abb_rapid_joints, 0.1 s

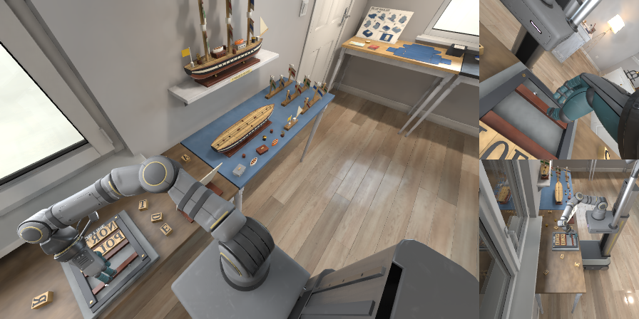R joints 0 70 66 75 -30 91 -118, 351 284 70, 0 0 -100, -100 1 0, 20, tips 13 23 104, 18 56 105, 4 56 105. Torso joints 489. Base. Head -48 50. Camera -9 101 697, 43 -49 -76, -75 -67 0
MoveAbsJ [0.2,69.5,66.2,75.1,-29.5,90.5,-117.7], vmax, fine, tool0;
g_MoveTo 20.2;
Set_thumb [13.1,22.8,104.0];
Set_index [17.8,55.6,105.2];
Set_middle [3.8,55.5,105.0];
Set_torso [488.6];
Set_base [0.0,0.0,0.0];
Set_head [-48.3,49.5];

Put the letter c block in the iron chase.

MoveAbsJ [0.2,69.2,66.4,74.8,-29.3,91.0,-117.6], vmax, fine, tool0;
g_MoveTo 20.5;
Set_thumb [12.7,22.8,104.2];
Set_index [17.7,55.1,105.2];
Set_middle [3.8,55.4,105.1];
Set_head [-48.2,49.5];
